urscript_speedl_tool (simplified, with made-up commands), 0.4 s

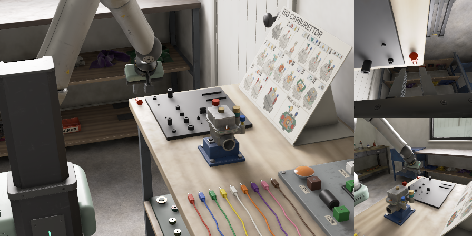R -140 738 1719, -18 80 57, -96 -1 -29, 24. Camera 1649, -2 44 90, 100 3 0

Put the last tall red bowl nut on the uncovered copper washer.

speedl(in_tool([0.005, 0.008, 0.043, -0.03, -0.05, -0.08]), a=5)
rq_move(200)
